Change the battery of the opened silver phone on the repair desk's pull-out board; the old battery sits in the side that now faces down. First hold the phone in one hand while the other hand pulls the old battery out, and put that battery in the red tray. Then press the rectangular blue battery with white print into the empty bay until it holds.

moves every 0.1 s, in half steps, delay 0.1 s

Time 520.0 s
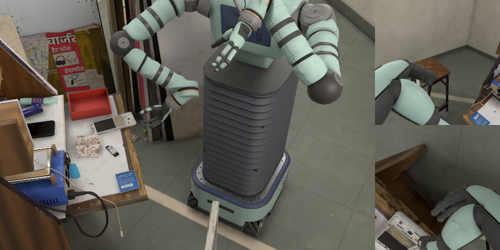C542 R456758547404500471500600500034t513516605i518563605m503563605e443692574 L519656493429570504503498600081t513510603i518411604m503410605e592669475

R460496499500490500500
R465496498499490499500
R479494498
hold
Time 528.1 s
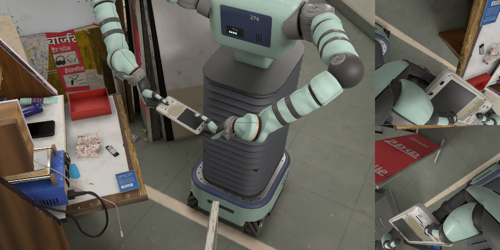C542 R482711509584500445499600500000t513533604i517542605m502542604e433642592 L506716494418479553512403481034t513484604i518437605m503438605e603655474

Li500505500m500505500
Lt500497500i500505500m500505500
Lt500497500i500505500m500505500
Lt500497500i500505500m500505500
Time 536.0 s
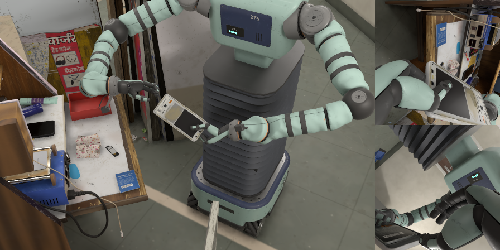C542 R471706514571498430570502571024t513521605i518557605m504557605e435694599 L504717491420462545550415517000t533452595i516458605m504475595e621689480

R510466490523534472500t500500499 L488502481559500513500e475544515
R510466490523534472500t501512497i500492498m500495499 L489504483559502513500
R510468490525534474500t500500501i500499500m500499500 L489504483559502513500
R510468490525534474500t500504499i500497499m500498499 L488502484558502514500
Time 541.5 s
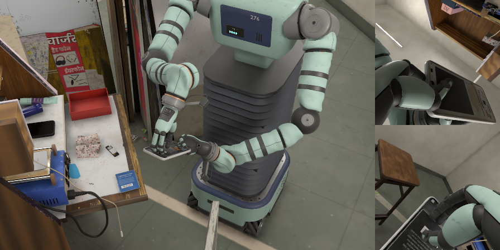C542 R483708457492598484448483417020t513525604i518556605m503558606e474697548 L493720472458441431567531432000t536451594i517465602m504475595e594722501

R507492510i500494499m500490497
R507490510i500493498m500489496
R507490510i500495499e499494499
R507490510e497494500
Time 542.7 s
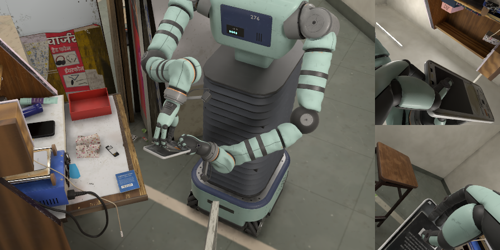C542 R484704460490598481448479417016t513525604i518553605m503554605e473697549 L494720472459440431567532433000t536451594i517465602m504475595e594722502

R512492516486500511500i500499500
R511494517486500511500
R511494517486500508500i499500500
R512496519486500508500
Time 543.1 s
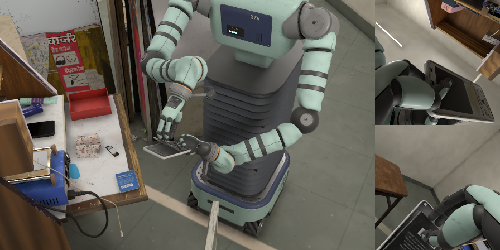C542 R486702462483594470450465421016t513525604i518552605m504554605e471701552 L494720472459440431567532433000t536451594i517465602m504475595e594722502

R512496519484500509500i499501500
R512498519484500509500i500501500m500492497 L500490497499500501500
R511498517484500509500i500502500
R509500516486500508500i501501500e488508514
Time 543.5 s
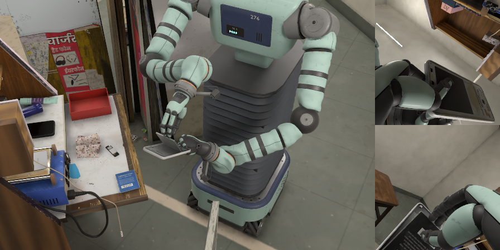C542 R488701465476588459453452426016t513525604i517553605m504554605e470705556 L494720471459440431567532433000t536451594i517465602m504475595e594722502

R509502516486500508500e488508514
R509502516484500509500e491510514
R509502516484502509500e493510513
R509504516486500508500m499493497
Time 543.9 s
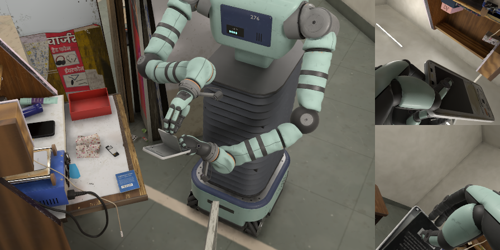C542 R489700468469580448457440433016t513525604i518554605m504553605e468707559 L493720471459440431567531432000t536451594i517465602m504475595e594722502

R510504513487500510500
R508506512486500511500
R505506511484500509500m500494498
R505506511486500508500
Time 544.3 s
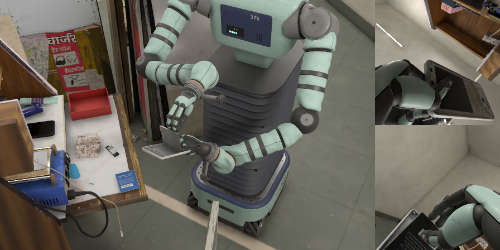C542 R491700470463571440462429440016t513525604i518554605m502553604e466709561 L493720471459440431567531433000t536450594i517465602m504475595e594722501

R507506510486500508500m501495499
R507508510484500509500
R505508511484500509500
R505506511484500509500
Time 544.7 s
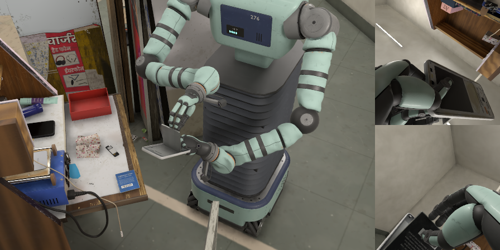C542 R492701472458560432467420449017t513525604i518554605m503554605e465711564 L493720471459440431567531433000t536450594i517466602m504475595e594722501

R505506509486500508500e496502504
R505506509486500508500e496500504
R505506509486500508500e498502504
R504504507491500505500m501493498
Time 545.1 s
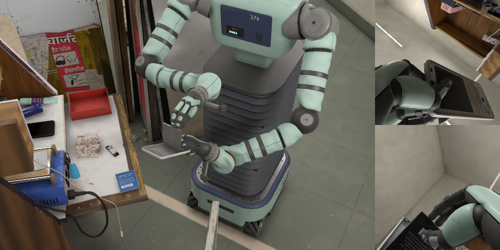C542 R493702473454549426473413459017t513525604i518554605m503554605e464712566 L493720471459440431567531433000t536450594i517466602m504475595e594722501

R501502504496500501500t500497500i500503500m501496498
R500498503496500501500t500493500i500507500m501501499
R500498503493500504500m501502499
R501496504491500505500m500503499
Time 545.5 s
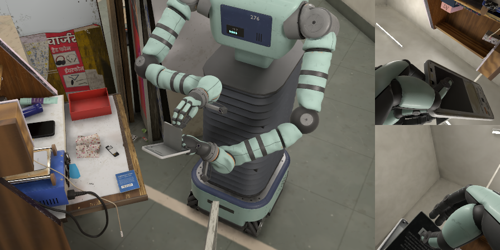C542 R493702474453544423476410464023t513521605i518558605m504555605e464712566 L493720471459440431567532433000t536450594i517466602m504475595e594722501

R501492504491500505500m500503500
R501492504491500505500m499504501
R504492504491500505500
R504492504491502505500
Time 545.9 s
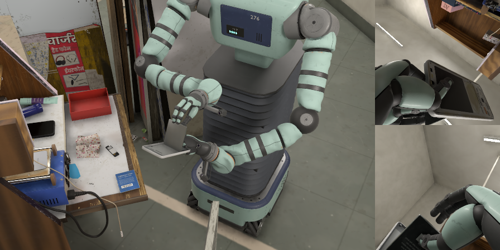C542 R493701474451537421479407470029t512518605i518561605m504559605e464712567 L493720471459439431567532433000t536450594i517466602m504475595e594722501

R501492504491502505500m500501500
R501494504
hold
hold
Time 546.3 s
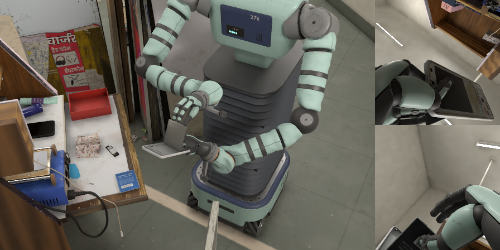C542 R494700475450532420482405474030t512518605i518561605m504560605e464712567 L493720471459440431567532433000t536450594i517466602m504475595e593722501

hold
R499496501506502495500
R496496501514504489500
R493496501517506489500e506498495
R494496503517506489500t500503500i500498500m500498500
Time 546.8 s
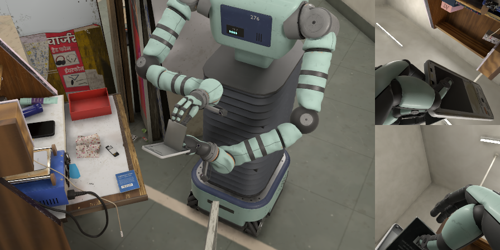C542 R493700475450538422478408469030t513518605i518561605m504560605e465713567 L493720471459440431567532433000t536450594i517466602m504475595e593722501

R496496501516504488500t500504500m500499500
R496496501516504488500t501515497i499491498m500496499
R496496501516504488500t502525491i499484495m500492497
R497496500517502486500t504531487i499480493m500488496
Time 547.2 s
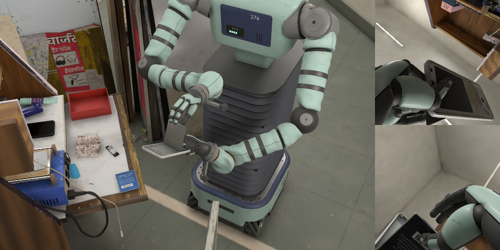C542 R492700475451552430468415459024t513522604i518558605m504559605e467714566 L493720471459440431567532433000t536450594i517466602m504475595e593722501

R499498499519500488500t503523489i500484494m500490497
R499500499517500489500t499482506i501510504m500504503e505496490
R499500499516500488500t498480507i500509503m500508504 L500494503
R499500499517500486500m500509504
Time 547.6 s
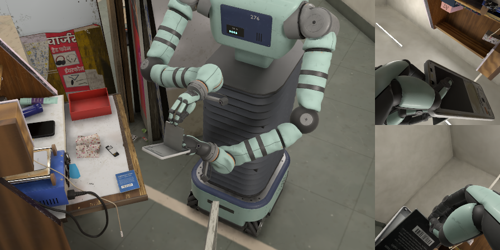C542 R491701474456565438460424448000t514541598i518549603m504550602e470714564 L493720471459440431567532433000t536450594i517466602m504475595e594722502

R499500499517500486500t499491502i499505501m500505502
R499502499517500486500
R497504497519498488500
R499504499517498489500i500498500m500498500
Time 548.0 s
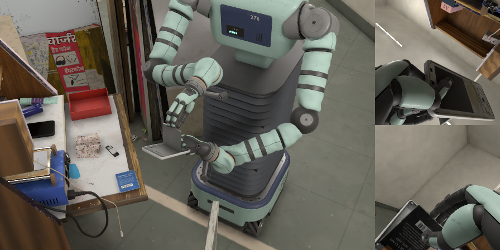C542 R491701474463577448453436439025t512522604i517560606m503561606e473714562 L493720471459440431567532433000t536450594i517466602m504475595e594722502

R500504500510500493500i500496499m500496499
R500504500i500495499m500495499
Ri501494499m500494499
Ri501494499m500494499
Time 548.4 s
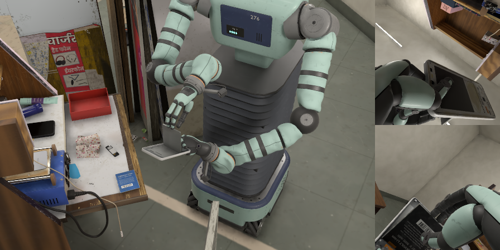C542 R491701474467582453451443434026t512522604i517560606m503561606e475714561 L493720471459440431567532433000t537450594i517467601m504475595e594722502

Rt500498500i501496499m500496499
R501504501496500501500m500496499 Li497524480
R503504503493500504500e484496507
R503504503491498505500
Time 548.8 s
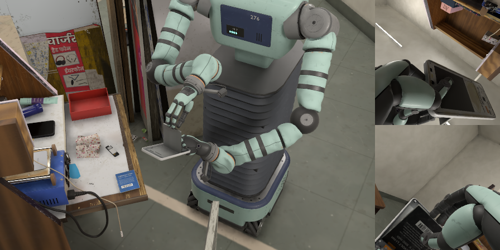C542 R491701474467581452451442435025t512521605i518557605m503558605e475714561 L493720471459440431567532433000t537450594i517468601m504475595e594722502

R503504503490498507500i500499500
R503504503490500507500
R503504503490500507500i499499500
R503504503490500507500i499499500m500498500
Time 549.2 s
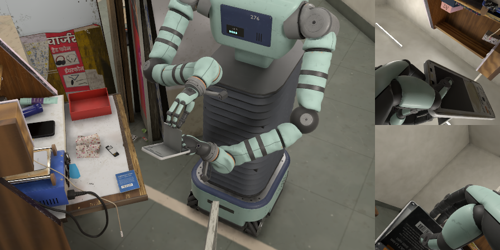C542 R491701474463576446454435440025t512520604i518558605m503558605e472714563 L493720471459440431567532433000t537450594i517468601m504475595e594722502

R501504504490500507500
R503504503490500507500i500500501
R503504503491500508500m501498500
R501504504490500510500
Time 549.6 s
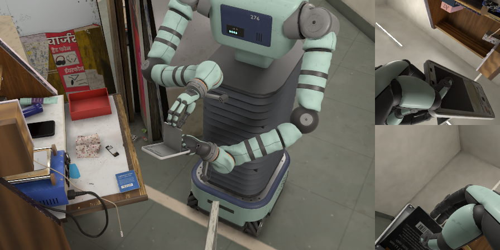C542 R492702474459569440458428445026t512520604i517558605m503558605e471714564 L493720471459440431567532433000t537450594i517468601m504475595e593722502

R501502504490500507500m501498500
R503498503491500505500
R503494503493500504500i501499499
R504490504
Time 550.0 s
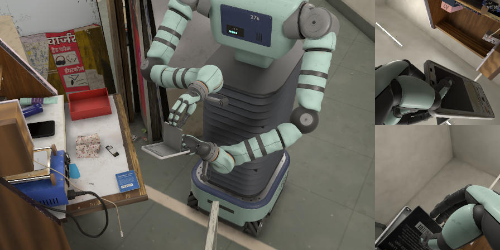C542 R492702475455563436462422450026t512520604i517558606m504558605e469715565 L493720471459440431567532433000t537450593i517468601m504475595e593722502

R503486506499500501500m500499500
R501488504i500501500m499501500
hold
hold
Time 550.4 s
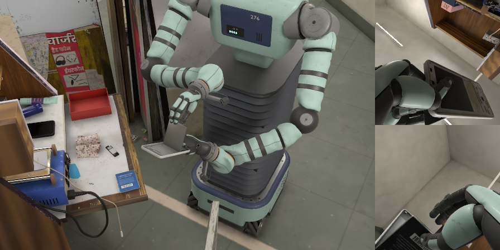C542 R492700475455561435463421451025t512520605i518558605m504557605e469715565 L493720471459439431567532433000t537450593i517467601m504475595e593722501

R500500500501502499500m500501500
R497502500503504497500
R496504498504504499500e500496494
R497504497506502497500
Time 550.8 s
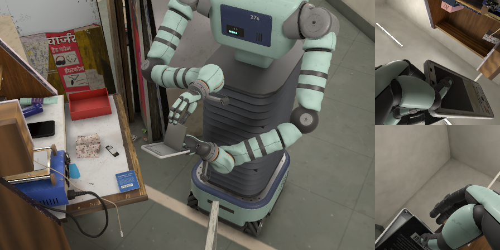C542 R492700475454562436461422451026t512520605i518558605m503558605e470715565 L493720471459440431567532433000t537450593i517467601m504475595e593722501

R497502500507502496500
R499498501509502495500
R500496500509500492500
R500498500509500492500
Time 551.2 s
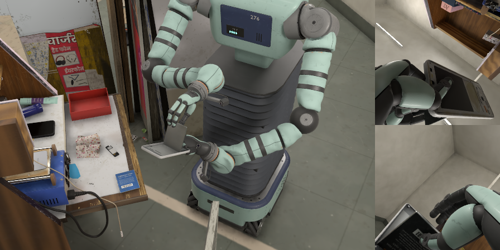C542 R491702474455567441458426448026t512520605i518558605m503558605e471715564 L493720471459440431567532433000t537450593i517467601m504475595e593722501

R497498500510500493500
R499498499510500493500
R499496499509500492500
R500496500510500490500
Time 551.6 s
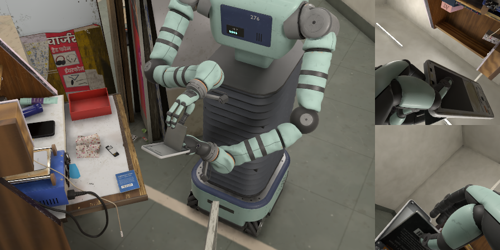C542 R491702474459574446454433442026t512520605i518558605m503558605e473715563 L493720471459440431567532433000t537450593i517467601m504475595e593722501

R499496501512500492500
R499496501510498493500
R500498500
hold
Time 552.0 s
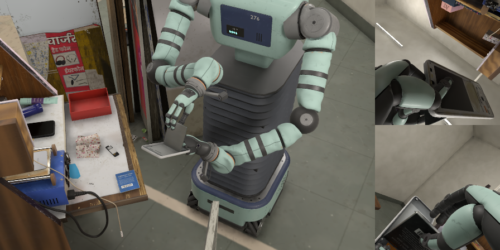C542 R491702474465580452451441437026t512520605i518558605m503558605e475715561 L493720471459440431567532433000t537450593i517467601m504475595e593722501

hold
hold
R501498504t500505500i500495500m500495500e496496498
R503498506e496496498
R504500507t500505500m500495500
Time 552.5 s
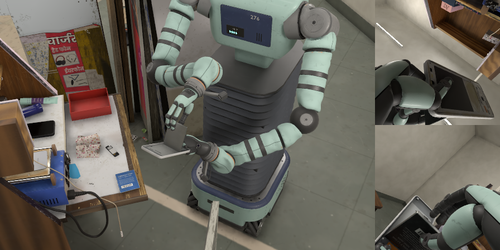C542 R491703474465581452451441436025t512520605i518558605m503558605e475715561 L493720471459440431567532433000t537450593i517467601m504475595e593722501

R504500507t500505500i500495500m500494500
R503500506t500505500i500495500m500495500
R503500506t500505500i500495500m500494500
R505500506t500505500i500495500m500494500
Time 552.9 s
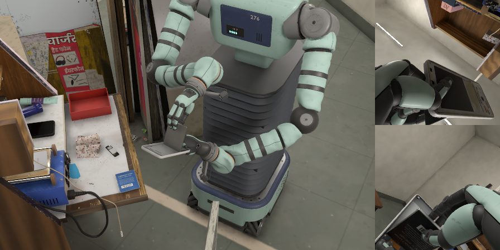C542 R491703475465581452451441436012t513526605i518551605m503551606e475715562 L493720471459440431567532433000t537450593i517467601m504475595e593722501

R505500506t500505500i500495500m500494500
R501500504t500505500i500495500m500494500
Rt500502500i500494500
Rt501508497i499496498m500497498
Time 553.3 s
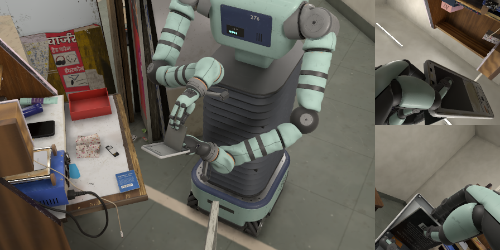C542 R492704475465581452451441436002t513530605i518546606m503545606e476716562 L493720471459440431567532433000t537450593i517467601m504475595e593722501

R501498501500502500500t502516494i499492496m500495497
Rt503522490i499490494m501494495
R500496503t502520491
R500494503t502520492i499488495m501492496
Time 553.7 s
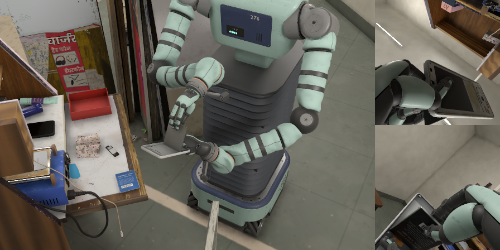C542 R492704475465581453450441437000t513532604i518544605m503544606e476716562 L493720471459440431567532433000t537450593i517467601m504475595e593722501

R503480506m500491496
R505464509i497488495
R507458510
R508456512e506488486
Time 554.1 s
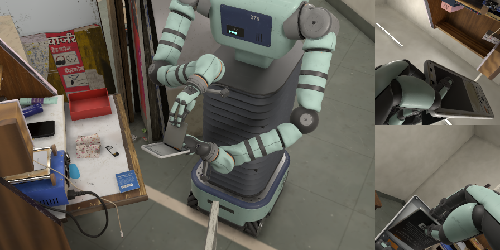C542 R492700476465581453450441437000t512532604i520543605m503545606e477716561 L493720471459439431567532433000t537450593i517467601m504475595e593722501

R507456510
R507460510
R504476507
R501490504
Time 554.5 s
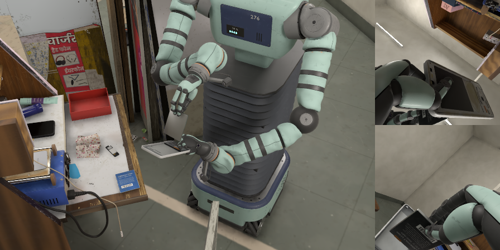C542 R494692478465581453450441437000t512532604i517544605m503544605e480714558 L493720471460439431567532433000t537450593i517467601m504475595e593722502

hold
hold
R468502530504506493500
R436506560509512483500e489530535
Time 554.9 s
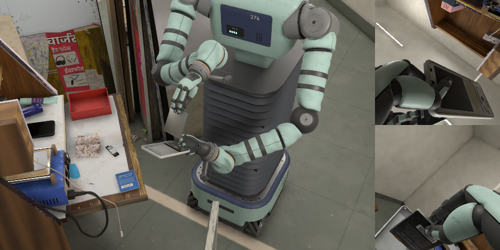C542 R493691479465581453449442437000t512532604i517544605m503544605e480714558 L493720471460440431567532433000t537450593i517467601m504475595e593722502

R423508573510514482500
R421510571512514483500
R421510571512514483500
R421510571512514483500e503524530 L508496500501502499500
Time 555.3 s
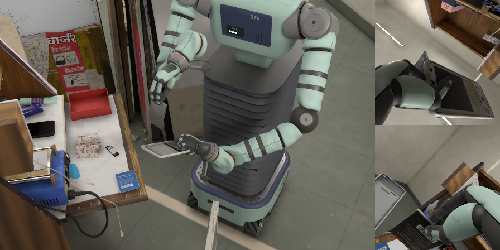C542 R476694494473589463436455438000t512532604i517544605m503544605e480721566 L493720471459439431567532433000t537450593i517467601m504475595e593722501

R423512570512516483500e504520524 L547498494504512493500
R426514570513516482500e509516519 L587502490507522487500e599470456
R430516571515514483500 L608502486509526486500
R430518571513514485500 L611502484509528486500
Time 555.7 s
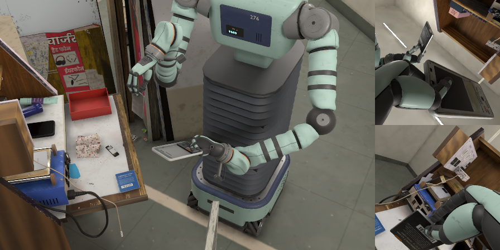C542 R460698509483595474424470442000t512532604i517544605m503544605e482726572 L505721470448446434561530427000t537450593i517467601m504475595e605719497

R428524573512516483500 L608502483509528483500
R428526573512516483500e507506507 L607502485509528483500e584432473
R431528573513514482500e500504506 L607502485509528486500e571430480
R433532574513514482500 L605500483509526486500
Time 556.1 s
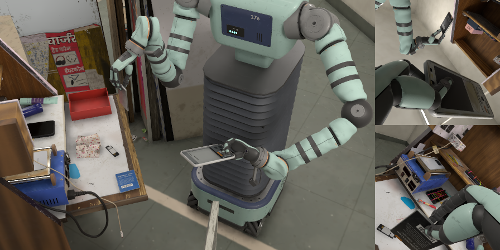C542 R445704525493598483416485448000t512532604i517544605m503544605e485728574 L528722466429458443548530418000t537450593i517467601m504475595e628706490

R435534574512516483500 L605502483510526485500
R437536576512516483500 L607502485510528485500
R438538575512514483500 L605502483508528485500
R438540575513514485500e474502516 L605502483508528485500e528458501
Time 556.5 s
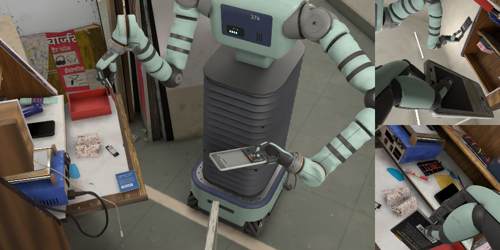C542 R431712541506600492410502457000t512532604i517544605m503544605e485729574 L551724463415472456535531412000t537450593i517467601m504475595e641692489

R438542577515514483500e467502523 L605502483510528485500e521464499
R438544577513514482500e464500526 L604500482510528485500
R440542576512514483500e461500531 L602500483510528485500
R444538569510514485500e459500536 L597502486509526486500
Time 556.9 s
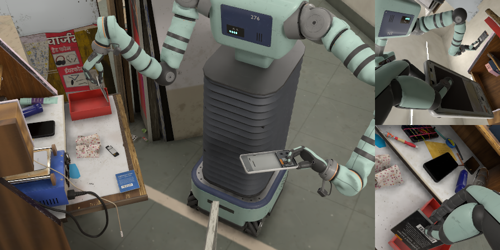C542 R418722557519598500407518467000t512532604i517544605m503544605e479729578 L574725460405485474520535408000t537450593i517467601m504475595e647684489

R465522544507508490500e472500526 L560500491506516492500
L520496498
L503496500500500500500
R500496503
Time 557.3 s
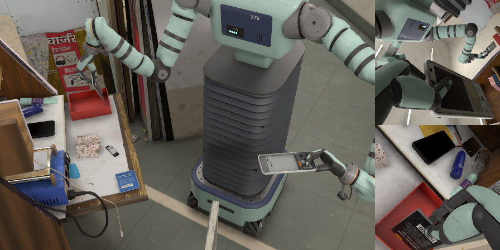C542 R412727565525597503407525472000t512532604i517544605m503544605e473729582 L584726458402492483513537408000t537450593i517467601m504475595e648683490

R501500504t501520491
R503522506500500497500
R501542507500500492500
R503546509500500492500
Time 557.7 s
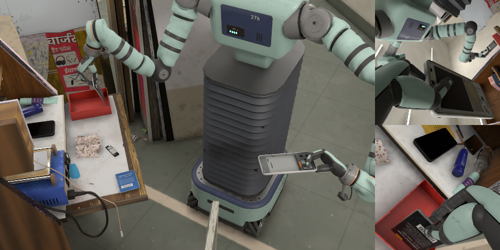C542 R413731565526596504408526473000t512532604i517544605m503544605e474730585 L584726458402492482513537408000t537450593i517467601m504475595e648683490

R504540507499500496500
R505530506499500499500
R507520504t501515494i500491496m501494497
R504510502t500505498i500497499m500498499
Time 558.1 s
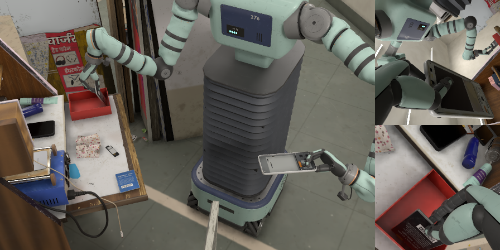C542 R414739566529595504408529473000t512532604i517544605m503544605e475733594 L584726458402492482513537408000t537450593i517467601m504475595e648683490

Rt500499500i500501500m500501500
R500498503t500499500
Rt500499500i500502500m500502500
Rt500498500i500502500m500503500
Rt500495500i500506500m500508500
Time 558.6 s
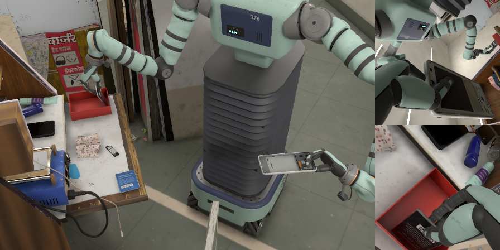C542 R414740566529596504408529472003t512530605i517546605m503546606e476734595 L584726458402492482513537408000t537450593i517467601m504475595e648683490

Rt500495500i500506500
Rt501497500
hold
R499498501501500499500t501499500i500502500m500501500
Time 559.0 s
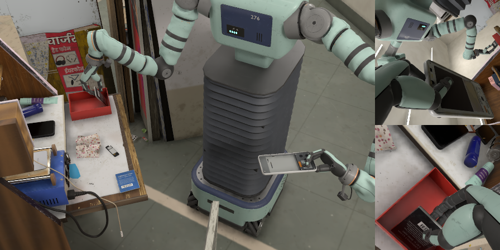C542 R414740566529595504408529472014t512526605i517552605m503553606e476734595 L584726458402492482513537408000t537450593i517467601m504475595e648683490

R494506500504502496500t500494500i500506500m501506500
R492516500507506496500t500498500i501502500m501502500
R490522498507506499500t500493500i501506500m500506500e488500522
R490524498504504504500t500498500i500501500m500501500
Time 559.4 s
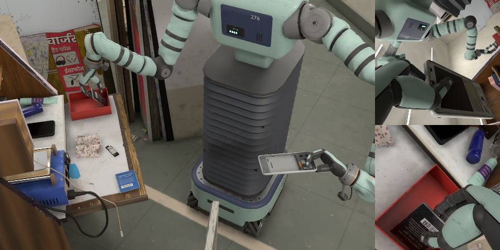C542 R413743566532595506408532476021t513522605i518556605m504556606e475734595 L584726458402492482513537408000t537450593i517467601m504475595e648683490

R492524500500502508500t500493500i500507500m500507500
R492524500497500511500t500492500i500508500m500508500
R493526498495500513500i500508500
R494526500495500513500
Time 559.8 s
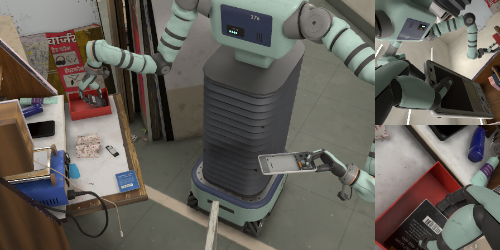C542 R410749565526596507406526478036t513516605i518564606m503564606e474735604 L584726458402492482513537408000t537450593i517467601m504475595e648683490

R490520501497500511500
R486510500497500508500
R483502497497500506500
R480494497498500504500
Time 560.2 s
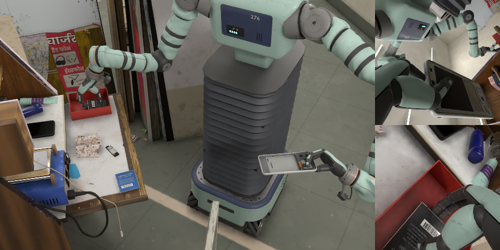C542 R408753565519598505405519477041t513513605i518567605m503566606e474735611 L584726458402492482513537408000t537450593i517467601m504475595e648683490

R484474498
R492450500499500501500
R496428501
R499420501
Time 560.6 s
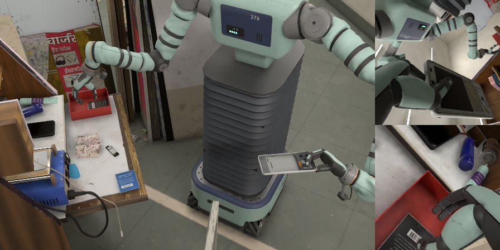C542 R405746564517598504404517477041t513513605i518567605m503566606e471734608 L584726458402492482513537408000t537450593i517467601m504475595e648683490

R501448501
R501480501
hold
hold
